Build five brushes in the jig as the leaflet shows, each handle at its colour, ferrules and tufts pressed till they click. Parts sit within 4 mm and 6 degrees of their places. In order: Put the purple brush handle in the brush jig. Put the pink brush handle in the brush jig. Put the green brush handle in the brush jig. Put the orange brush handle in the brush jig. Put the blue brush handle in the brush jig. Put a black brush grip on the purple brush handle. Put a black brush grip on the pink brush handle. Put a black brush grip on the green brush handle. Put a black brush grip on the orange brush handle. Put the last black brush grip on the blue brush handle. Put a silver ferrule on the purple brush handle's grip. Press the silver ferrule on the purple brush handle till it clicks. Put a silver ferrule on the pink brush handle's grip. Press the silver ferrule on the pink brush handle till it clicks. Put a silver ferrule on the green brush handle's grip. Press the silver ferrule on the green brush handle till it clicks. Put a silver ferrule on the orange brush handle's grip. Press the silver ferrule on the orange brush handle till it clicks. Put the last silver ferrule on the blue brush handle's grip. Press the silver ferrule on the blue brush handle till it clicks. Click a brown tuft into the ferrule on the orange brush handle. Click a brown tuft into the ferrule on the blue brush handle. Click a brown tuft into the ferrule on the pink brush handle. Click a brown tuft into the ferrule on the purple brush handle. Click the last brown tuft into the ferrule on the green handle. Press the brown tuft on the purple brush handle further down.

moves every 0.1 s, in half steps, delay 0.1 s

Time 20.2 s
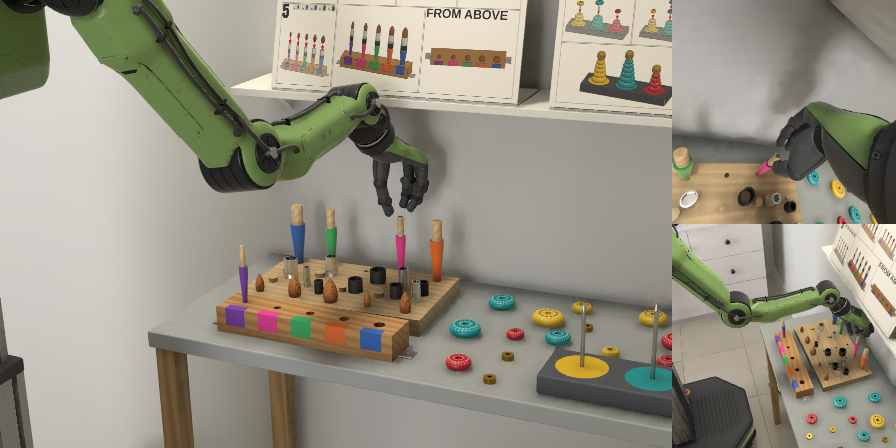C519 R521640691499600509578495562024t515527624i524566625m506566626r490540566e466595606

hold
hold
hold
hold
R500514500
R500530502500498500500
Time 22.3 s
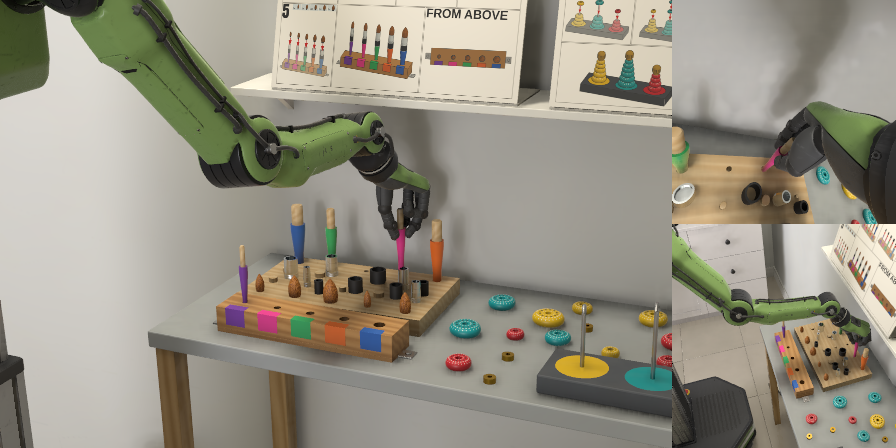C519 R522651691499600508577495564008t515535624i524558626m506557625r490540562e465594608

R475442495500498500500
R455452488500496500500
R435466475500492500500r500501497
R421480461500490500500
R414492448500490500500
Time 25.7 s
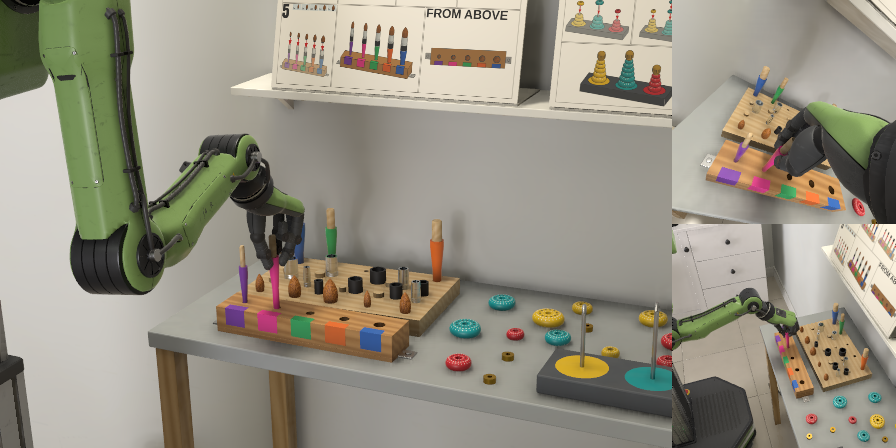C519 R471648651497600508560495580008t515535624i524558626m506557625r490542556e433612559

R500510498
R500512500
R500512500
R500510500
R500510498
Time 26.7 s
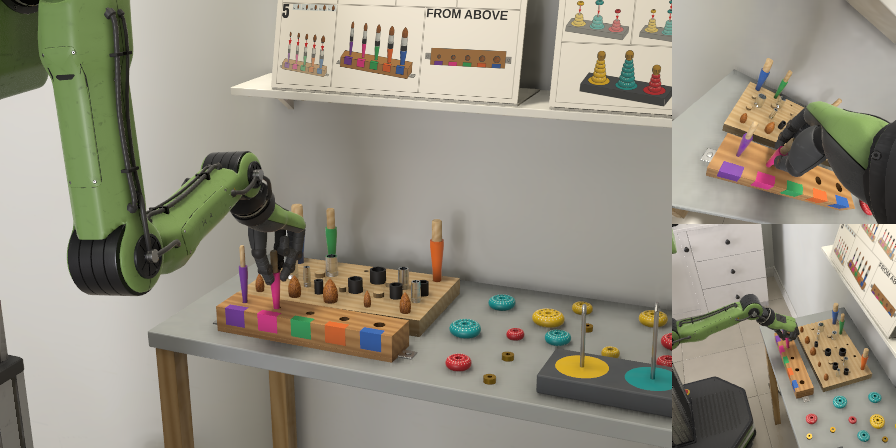C519 R472654651497600508560495580008t515535624i524558625m506557625r490543555e432612558

R500500500t501508498i499494498m500497499
R500498500t500501500i500499500m500499500
Rt500499500i500501500m500501500
Rt500498500i500503500m500503500
Rt500497500i499504500m500504500
R500496500t500495500i500506500m500508500r500499502
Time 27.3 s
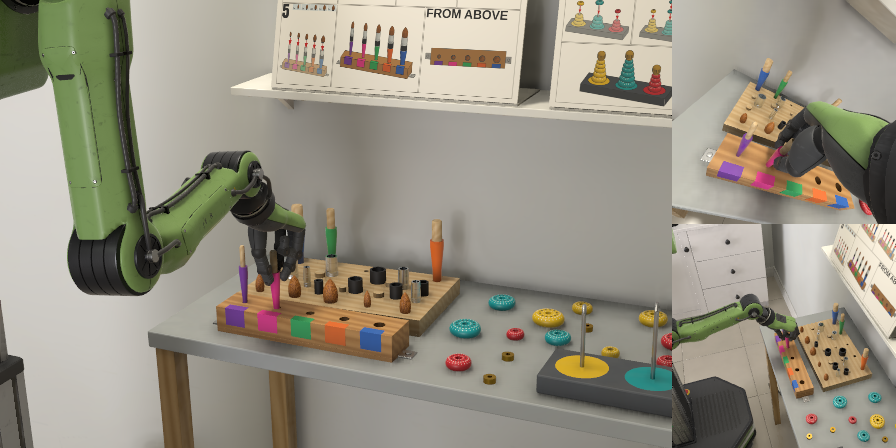C519 R472653651497600508560495580012t515533624i524560626m506559625r490543555e432612558

R500486500t500495500r500498506
R500474500t500498500m500504500r500497507
R500454502500502500500t500499500r500498506
R500438502r500499505
R501436504500502500500
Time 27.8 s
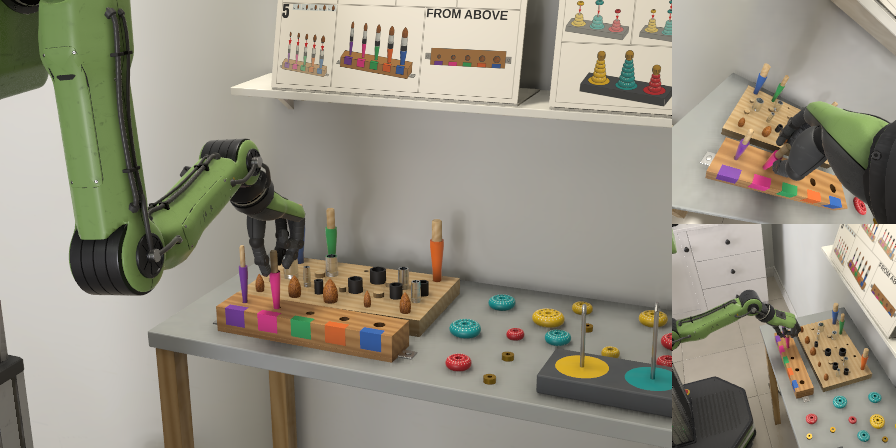C519 R472649651497600508560495580023t515528624i524566626m506566626r490540561e433612559

R504442513t500497500i500502500m500502500
R515454536r500500501
R524470562498498500500
R531484583498494498500
R536496594496492497500
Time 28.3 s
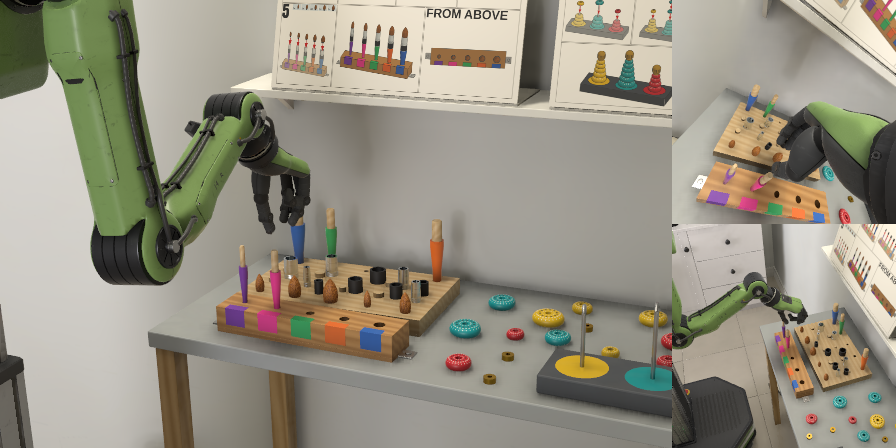C519 R475634658498600508561495579028t515525624i524568626m506568626r490540565e438612570

R537504596497490495500
R537508596499490496500
R538514594499490496500
R538518592499490496500
R534520587501492496500
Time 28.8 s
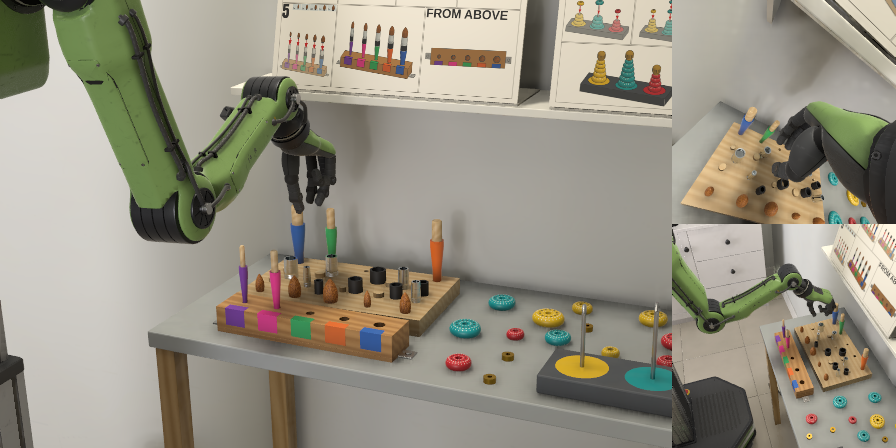C519 R485635684500600505553496585028t515525624i524568626m506568626r490540566e445607596

R530520577501494496500
R522516558500496498500
R515512536
R507510519502498498500
R503506508
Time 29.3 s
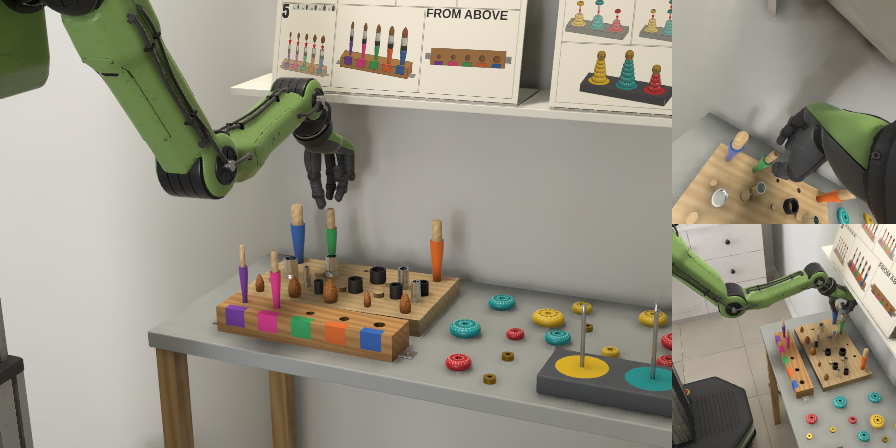C519 R492640703502600504549496587028t515525624i524568626m506568626r490540566e451598613

R502504502
hold
hold
hold
hold
R500514500
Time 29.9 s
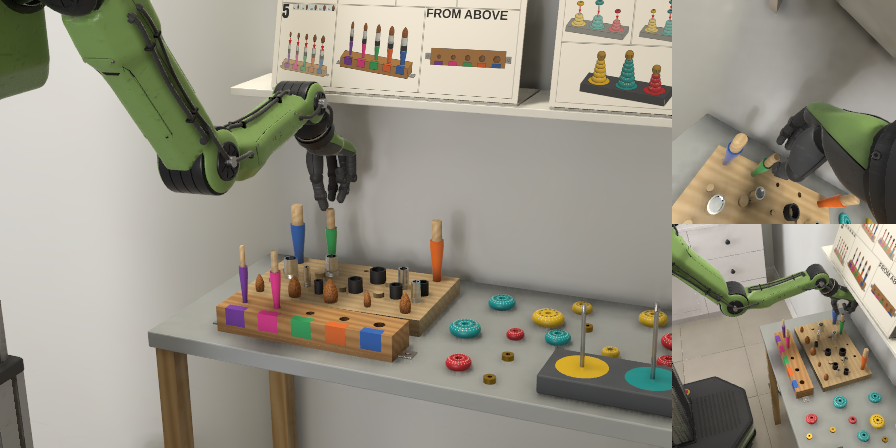C519 R493640704502600504548495588028t515525624i524568626m506568626r490540566e451598614

R500530502
R500542500
R500548500t500505500i500494500m500495500
R500546500i500493500m500494500
R498534500t500505500i500493500
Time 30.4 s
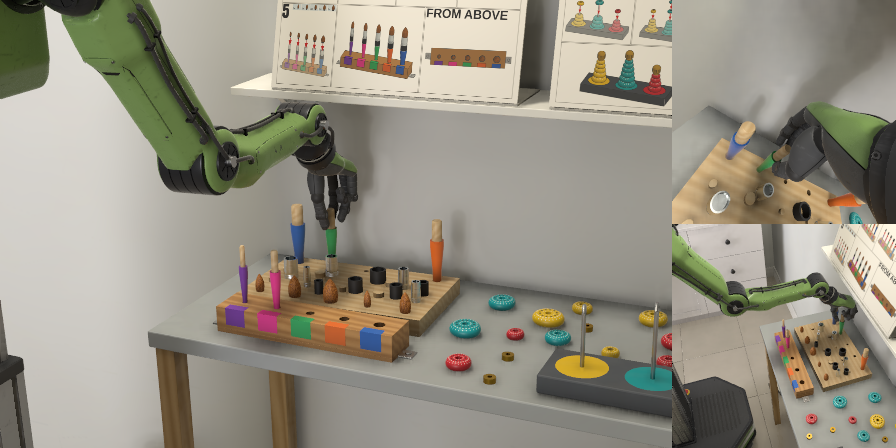C519 R493650704502600504548495588024t515527624i524565626m506566626r490540566e451598614

R498520500t500504500i500493499m500494499
R500508500t500504500i500493499m500494499
Rt500499500i500494500m500495500
R500502500t501504499i499499500m500499500
R500502500t501512496i498497498m500497498r500501498
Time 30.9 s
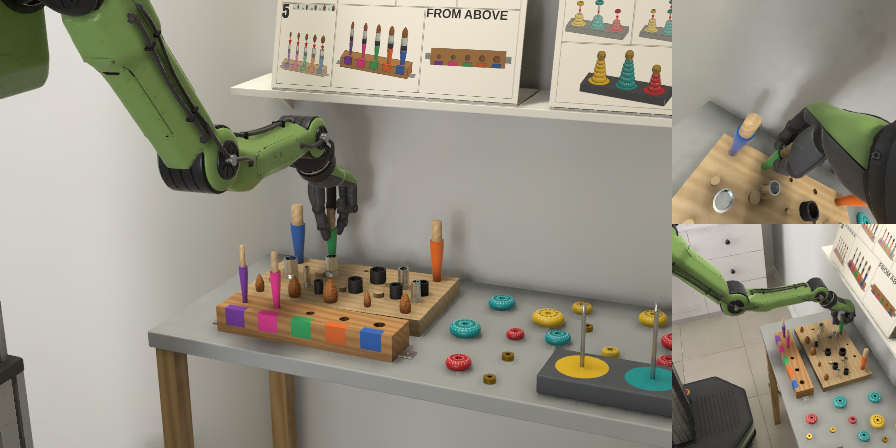C519 R493654704502600505548495588014t515529625i524557626m506559626r490540566e451598614

Rt502519494i498495497m499495497r500500497
R500498500i499493497m499493496
R500486500i499491497m499492496r500500497
R500472500r500500497
R500454500i498492497
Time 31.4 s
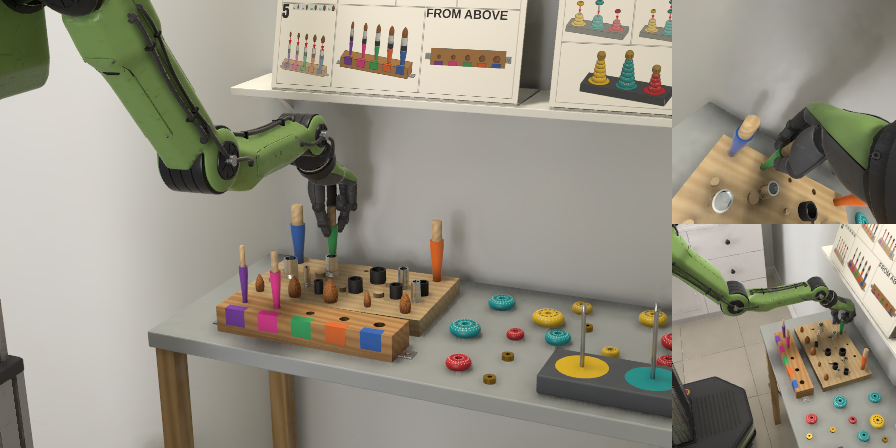C519 R493652704502600505548495588011t515533624i524557625m506560625r490540562e451598614

R499440496r500501497
R500432482500502500500
R501436462500506500500
R498446437500510502500r500501498
R495460419498512502500
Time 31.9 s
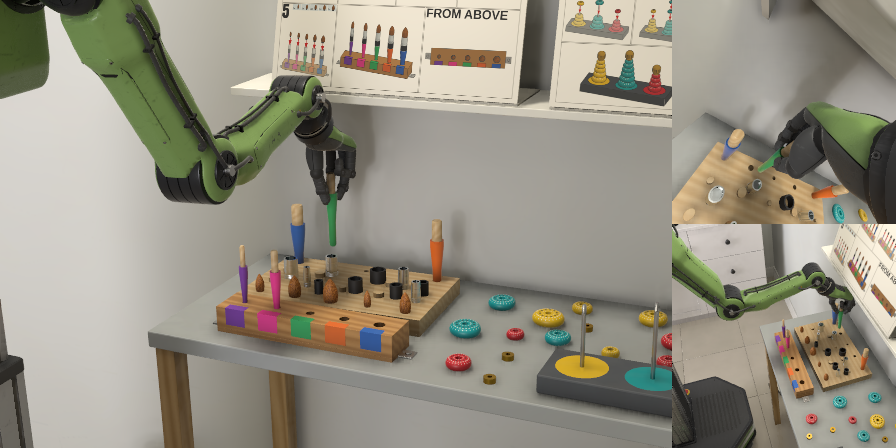C519 R493636698503600505551494586011t515532624i524557625m505560625r490541558e451600610

R493476406498512500500
R489492402500512500500r500501499
R485506401500514500500
R485514401498512502500
R485520403498512500500
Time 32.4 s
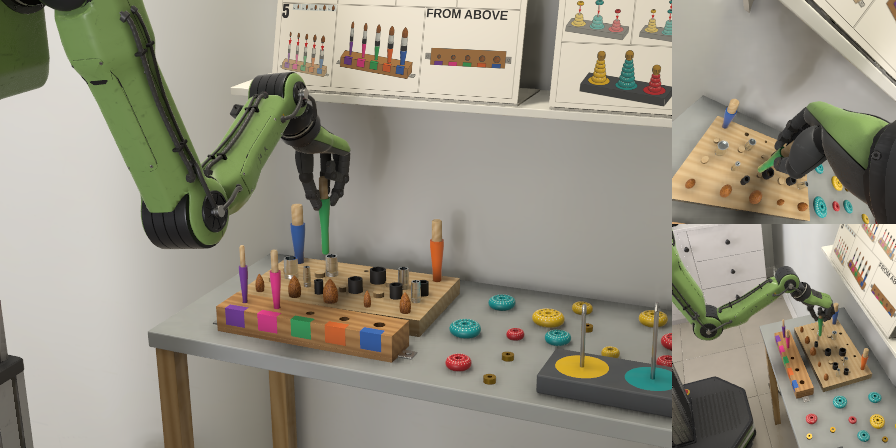C519 R490632675503600505560494580011t515532624i524557625m505560625r490543556e449608588

R482526407500510500500
R482532413500508500500
R482532423498506500500
R486528442
R489522462
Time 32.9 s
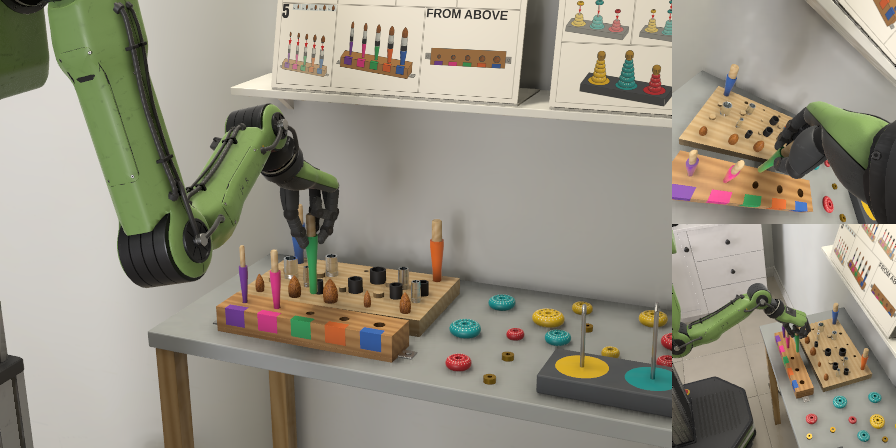C519 R485640649503600504566495575011t515532624i524557625m505560625r490543556e446610562

R495516479t500516496
R497508492
R498504498
hold
hold
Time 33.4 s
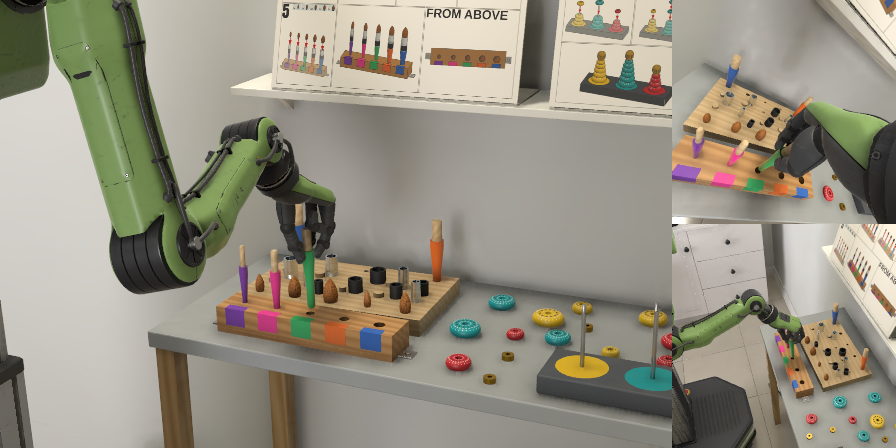C519 R484643645503600504566495575011t513533624i524557625m505560625r490543556e445609555

hold
hold
R500500500t502516495
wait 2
R500502500
R498504502498502502500
R498508502497502504500
R500510502
R500510502498500502500
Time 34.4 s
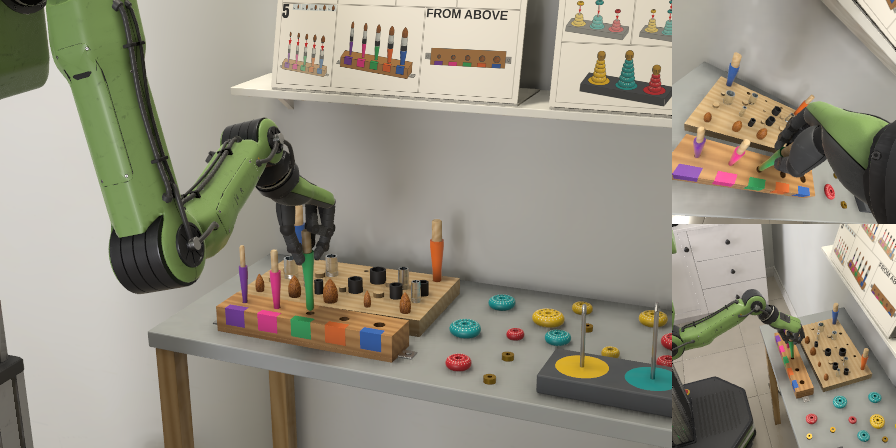C519 R484644645502600502567497574011t513533624i524557625m505560625r490543556e445609556

R500510500
R500510500
R500512500
R500512500500498500500
R500510500t503516495
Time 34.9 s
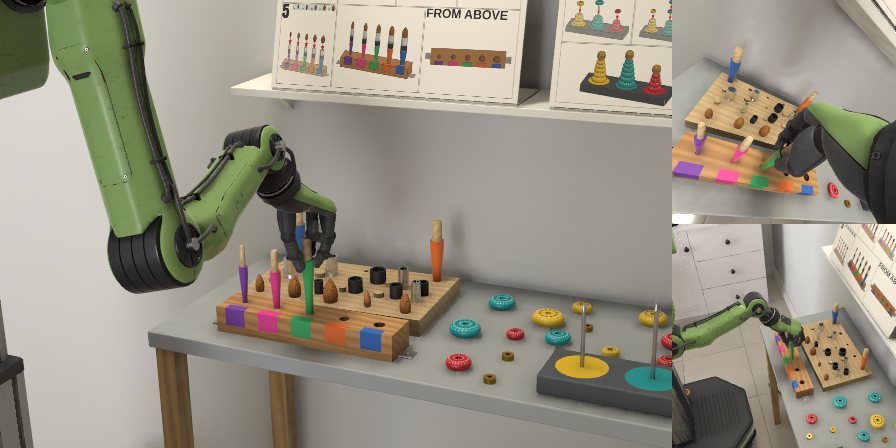C519 R484647645501600501567498574011t513533624i524557625m505560625r490543556e444610556

R500510502
R500512502
R500510502500498500500
R500510500
R500512500
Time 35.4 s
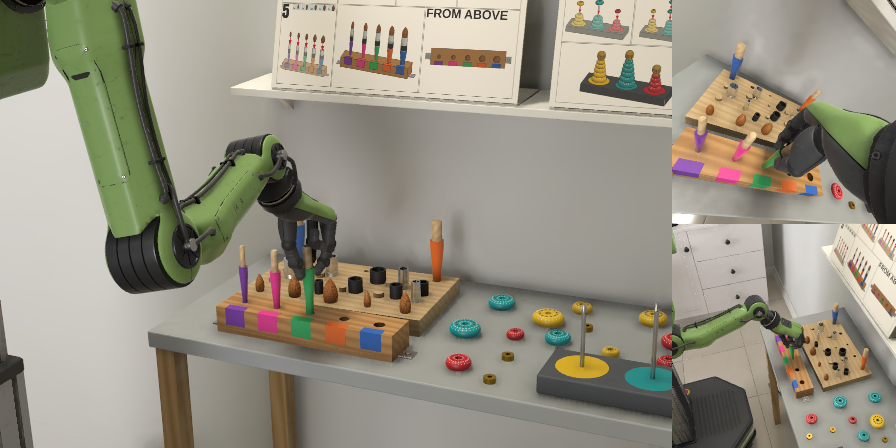C519 R484650645501600501566498575011t514533624i524557625m505560625r490543556e444610556

R500512500
R500510500500498500500
R500510502
R500510502
R500506500
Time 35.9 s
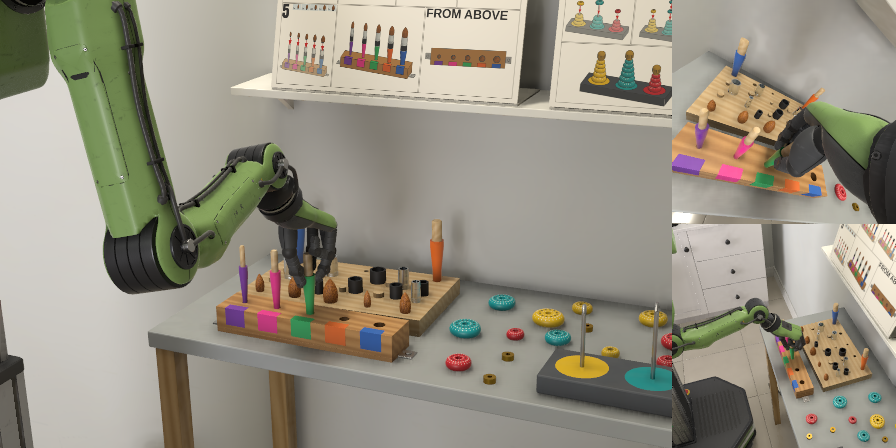C519 R484653645501600501565498576011t514533624i524557625m505560625r490543556e443610556

R500502500
hold
R500502500
Rt502513495i498494498m500493497
Rt501505498i499498499m500497499
R500500500t500499500i500501500m500501500
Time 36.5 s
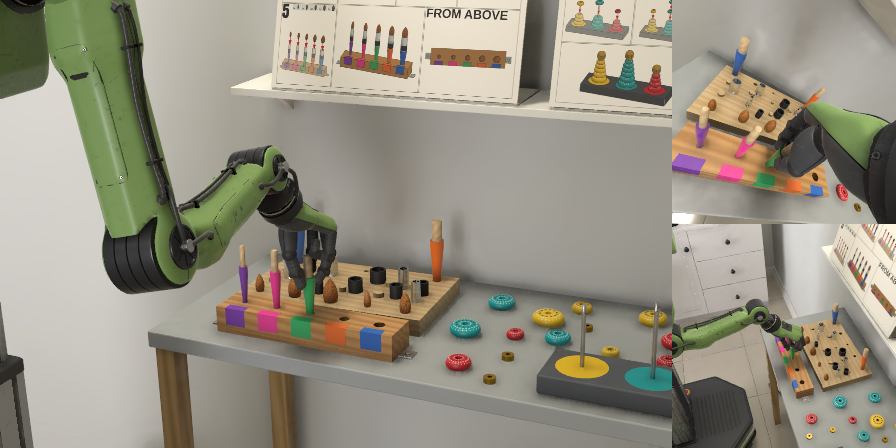C519 R484654645501600501565498576011t514533624i524557625m505560625r490543556e443610557

Rt500498500i500502500m500502500
Rt500497500i500503500m500503500
Rt500496500i500504500m500504500
R500498500t501495500i500509500m500507500r500499504
R500488500m501504500r500499505
R500476500500502500500t501498500r500499505
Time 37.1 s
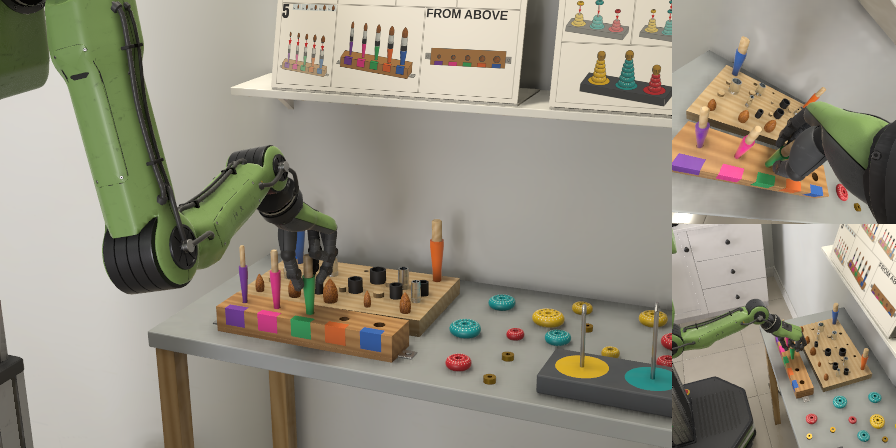C519 R484653645501600501565498576024t514526624i524564625m505567625r490542558e443610556

R500456500502504500500r500499505
R500442502500506500500r500499505
R502442502500506500500r500499504
R505450507500506500500t500499500i500502500m500502500
R521462521500506500500
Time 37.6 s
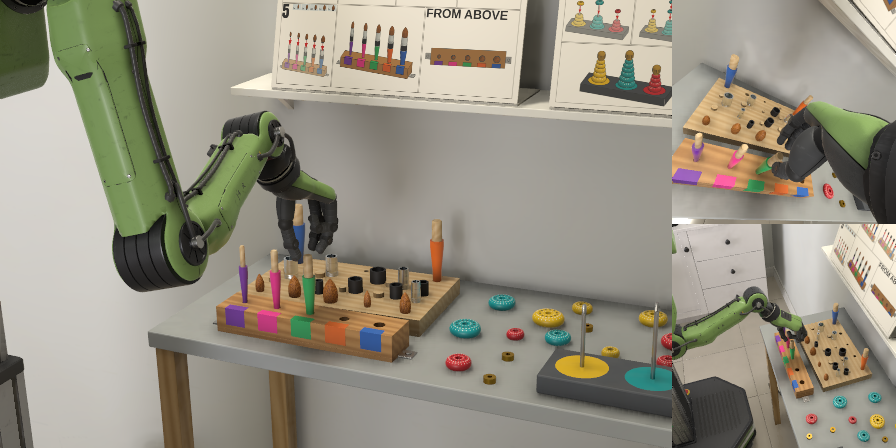C519 R484640646501600502569498573027t515525624i524568625m506568625r490541566e446610557

R539474540500508498500
R555486554500508498500
R568494564502508498500
R574498565503508496500
R578502563503508496500
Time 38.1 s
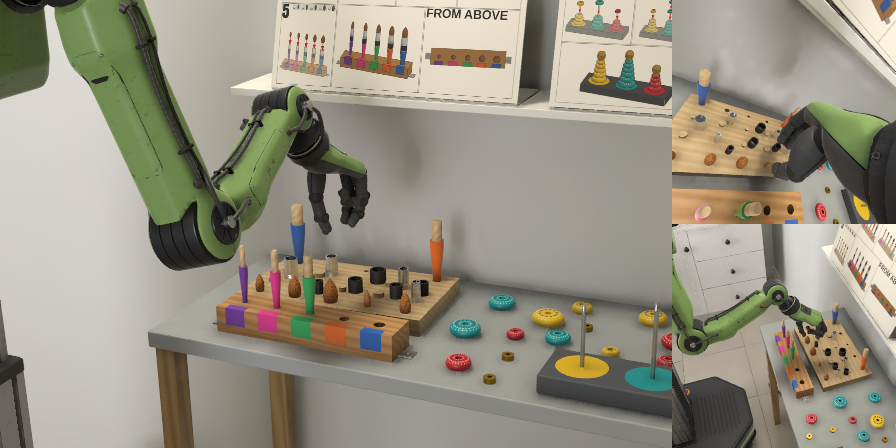C519 R498635659503600503574496567030t515524624i524570625m506569625r490540566e454609572

R580504561505506497500
R581506557505506495500
R583508554
R586510552503504496500
R580510547505504497500
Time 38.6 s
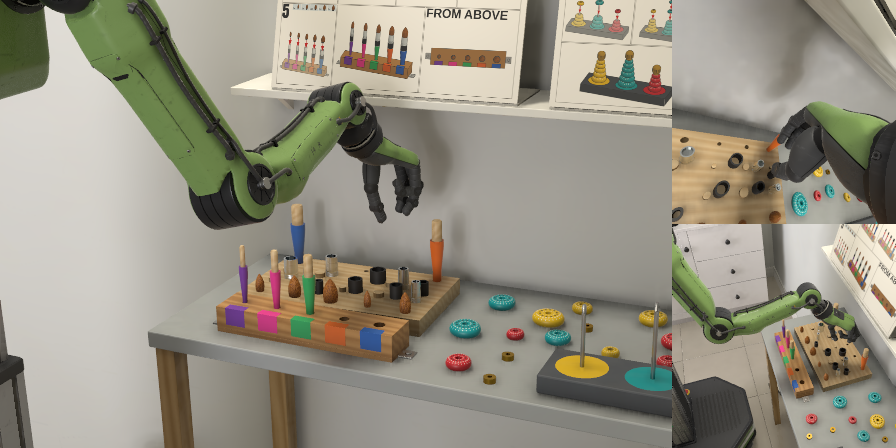C519 R520637675506600504577493563030t515524624i524570625m506569625r490540566e464602590

R571510540503504496500
R555508526
R538506515502502498500
R521506507
R510504501
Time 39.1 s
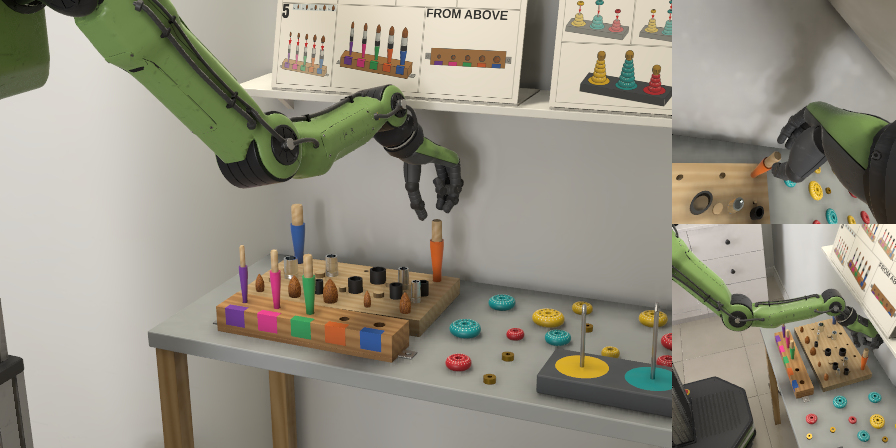C519 R535640684507600506579491560030t515524624i524570625m506569625r490540566e472593604

hold
R502500500
R502500500
hold
hold
R500516500
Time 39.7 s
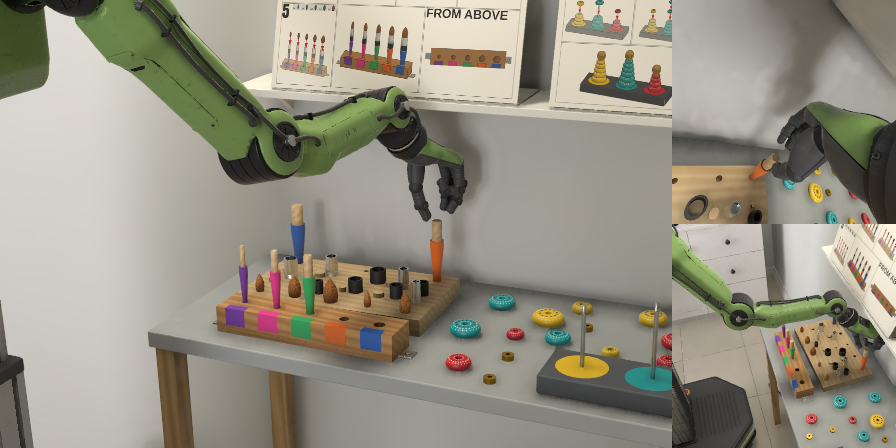C519 R536640684508600506579490560030t515524624i524570625m506569625r490540566e472592605

R500532500500498500500
R498542502500496500500
R498548502500496500500t500504500i500497500m500496500
R500546500500496500500t500505500i500496500
R500536500i500496500m500496500
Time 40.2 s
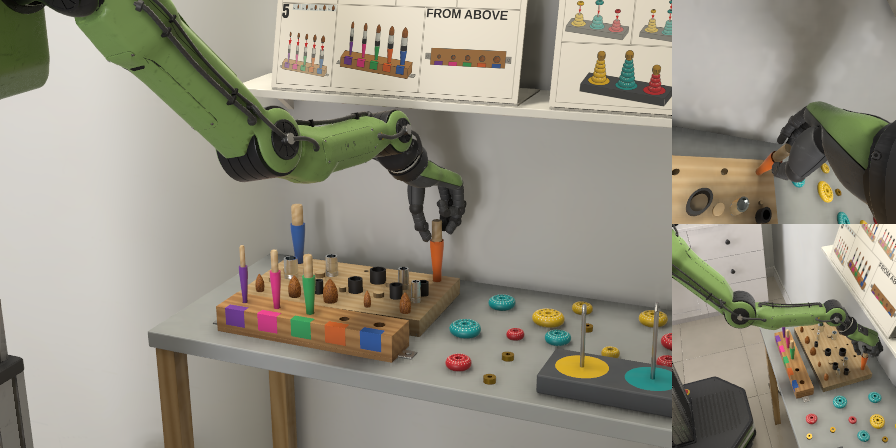C519 R536650684507600506578491562027t515526624i524569625m506568625r490540566e472591606

R500520500t500504500i500496500m500496500
Rt500504500i500496500m500496500
R500502498i500496500m500496500
Rt500499500i500496500m500501500
Rt500502500i500499500m500499500
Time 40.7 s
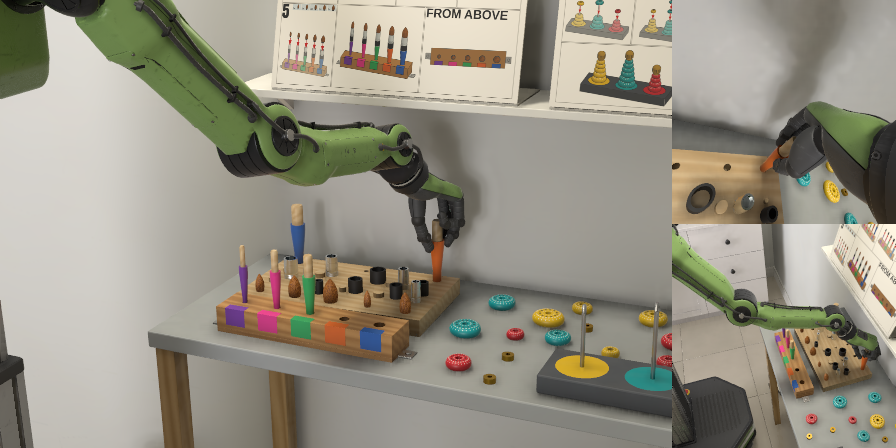C519 R536654684507600506577490563018t515530625i524563625m506563625r490540566e472591608

Rt501510497i499497499m500496498r500500498
R500498500t502514496i499496498m500494498r500500497
R500488500t501511497i499496499m500495498
R500474500t501511497i499495498m499494498r500500497
R500456500500502500500t500510497r500500497
